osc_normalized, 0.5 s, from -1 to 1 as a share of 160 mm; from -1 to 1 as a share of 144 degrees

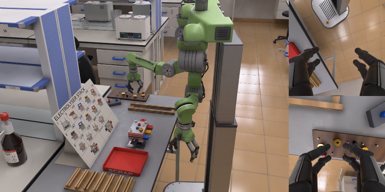R 428 -430 68, -3 -7 -100, 100 -6 -3, 31, tips 18 -24 146, 18 23 146, -18 23 146, -18 -24 146. L 113 346 131, 0 0 -100, -83 56 0, 93, tips 18 54 147, 18 -54 147, -18 -55 146, -18 55 147. Base. Camera 180 1517 1076, 8 -88 -48, -100 -8 -4

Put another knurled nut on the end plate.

[0.060, -0.018, -0.009, 0.006, -0.007, 0.187, 0.51, 0.000, 0.000, 0.000, 0.000, 0.000, 0.000, 0.000, 0.000, 0.000, 0.000, 0.000, 0.000, 0.000, 0.000, 0.000, 0.000, 0.000, 0.000, -0.47, 0.000, 0.000, 0.000, 0.000, 0.000, 0.000, 0.000, 0.000, 0.000, 0.000, 0.000, 0.000, 0.000, 0.000, 0.000]
